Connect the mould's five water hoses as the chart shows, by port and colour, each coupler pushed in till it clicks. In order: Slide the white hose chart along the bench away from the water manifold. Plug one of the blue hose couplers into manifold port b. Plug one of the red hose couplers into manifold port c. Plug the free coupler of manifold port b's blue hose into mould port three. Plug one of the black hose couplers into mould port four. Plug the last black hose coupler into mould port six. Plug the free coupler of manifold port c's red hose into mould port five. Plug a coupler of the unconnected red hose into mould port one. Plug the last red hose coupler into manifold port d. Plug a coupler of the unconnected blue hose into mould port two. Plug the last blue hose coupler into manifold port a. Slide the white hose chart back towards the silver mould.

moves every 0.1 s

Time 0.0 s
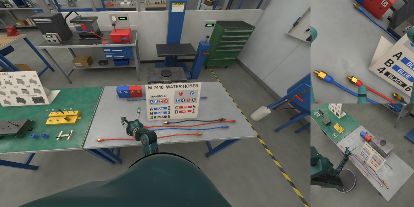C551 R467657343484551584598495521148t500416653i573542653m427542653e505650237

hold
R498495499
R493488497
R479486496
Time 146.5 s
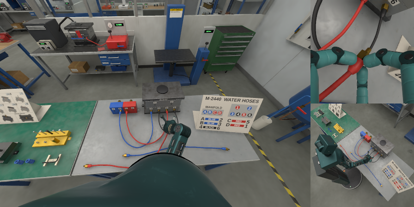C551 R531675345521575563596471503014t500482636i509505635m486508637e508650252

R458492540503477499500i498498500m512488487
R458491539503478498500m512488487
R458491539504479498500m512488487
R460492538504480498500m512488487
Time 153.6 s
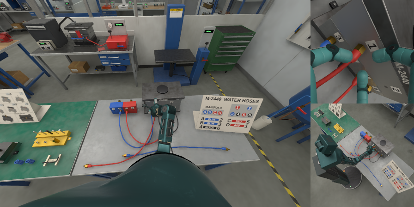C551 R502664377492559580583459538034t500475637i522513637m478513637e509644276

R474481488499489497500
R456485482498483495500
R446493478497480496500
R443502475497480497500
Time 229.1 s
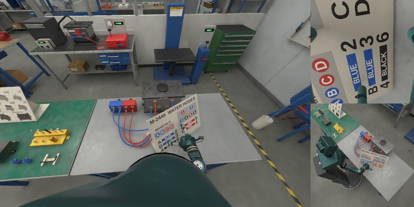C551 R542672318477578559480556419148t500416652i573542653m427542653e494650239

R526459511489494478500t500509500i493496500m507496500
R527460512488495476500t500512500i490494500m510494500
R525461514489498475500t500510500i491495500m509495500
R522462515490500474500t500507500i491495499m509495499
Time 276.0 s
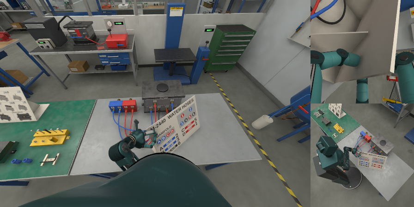C551 R502651310583548530553452430000t500488636i506503636m494503636e505650243

R496499504
R491499508
R486499514500502500500
R482499518500503500500
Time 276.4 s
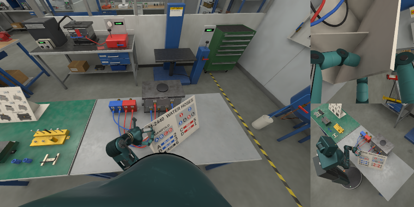C551 R498651314583548528551451429000t500488636i506503636m494503636e501650247

R480499521501503501500
R479500522501502501500
R478500522500503501500
R478500522500503501500
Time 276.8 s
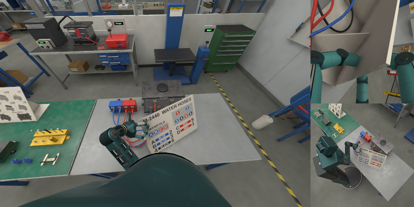C551 R489650323585548523547452426000t500488637i506503636m494503636e491649257

R479501521500502501500
R480502519500502500500
R485503514
R491504508500499501500
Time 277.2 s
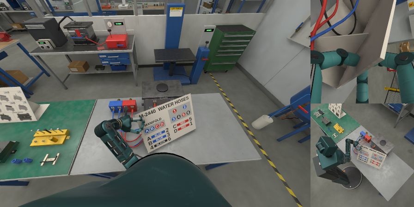C551 R483649330586547520544451425000t500488637i506503636m494503636e483646265

R497505500
R502505494500497501500
R507504489
R511503485
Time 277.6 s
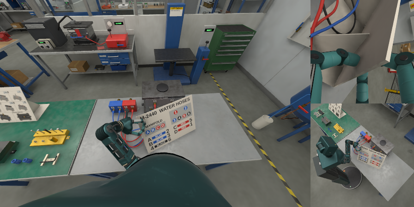C551 R485650327585548522546452426000t500488637i506503636m494503636e485647261

R514501482500498500500
R514500481
R512499483
R509499488
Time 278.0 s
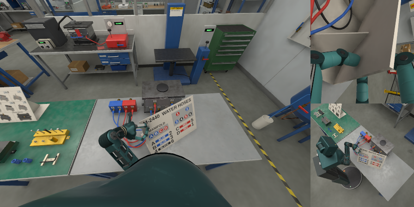C551 R491650319585548523547452426000t500488637i506503636m494503636e491649255

R505500494500499500500
hold
hold
hold
R500500499
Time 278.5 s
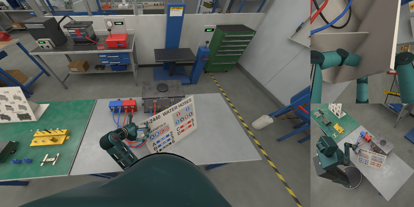C551 R492651318585548523548451427000t500488637i506503636m494503636e493649253

R500500498
R501500498
R501500499500501501500t500515489i483490484m518490483
Rt500505497i494496495m507496495
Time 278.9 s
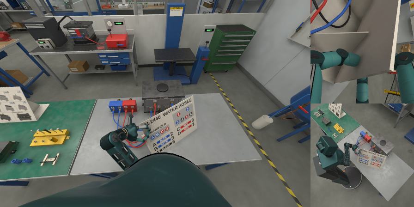C551 R492651317585548523547452426000t500488637i506503636m494503636e494649253

Rt500499500i501500500m499500500
Rt500499500
Rt500498500i502501500m498501500
Rt500498499i502501499
Rt500494499i506503499m494503499
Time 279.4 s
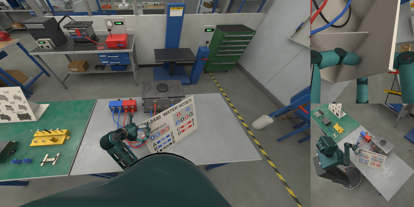C551 R492651317585548523547452426006t500485637i508505636m492505637e493649253

Rt500490500i511506500m489507500
Rt500486501i515508501m485509500
Rt500486502i515509501m485509500
Rt500492500
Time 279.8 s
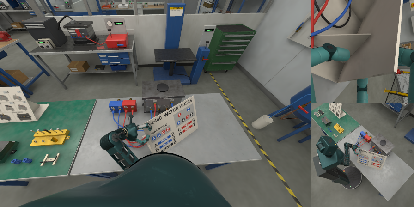C551 R492651317585548523547452426041t500469638i524514637m476514637e494649253

Rt500498499
hold
hold
R500500499
hold
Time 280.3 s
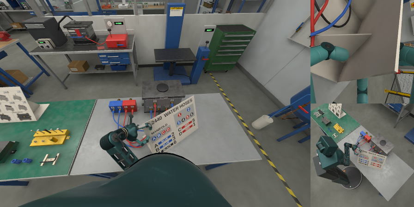C551 R492651317585548523547452426047t500469637i528516637m473516636e494649253

hold
hold
R501499500
R501499499
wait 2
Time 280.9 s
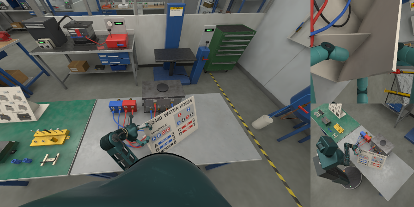C551 R493651317585548523547452426047t500469637i528516637m473516636e494649253

hold
hold
R501499499
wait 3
R502501499t500504500i495497500m504498500
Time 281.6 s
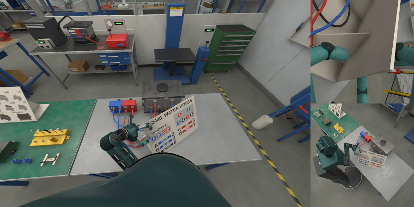C551 R493650316585548523547452426047t500469637i528516637m473516636e494649253

R503501498
R504501498t500505500m504498500
R504501498t500505500i495497500m504498500
Ri495497500m504498500
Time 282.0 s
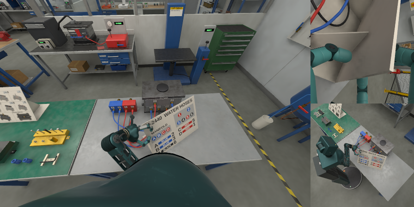C551 R494651316585548523547452426037t500473637i523513637m476514636e495650252

R501500499t500503500i495497500m504498500
Rt500503500i495497500m504498500
Rt500503500i495497500m504498500
Rt500504500i495497500m504498500
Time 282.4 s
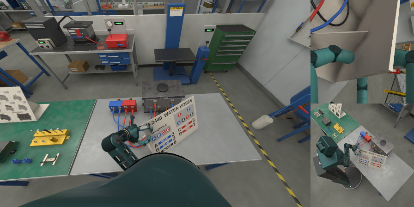C551 R495651315585548523547452426024t500478637i516509637m482511636e496650251

Rt500504500i495497500m504498500
Rt500504500i495497500m504498500
Rt500504500i495497500m504497500
Rt500504500i495497500m504497500
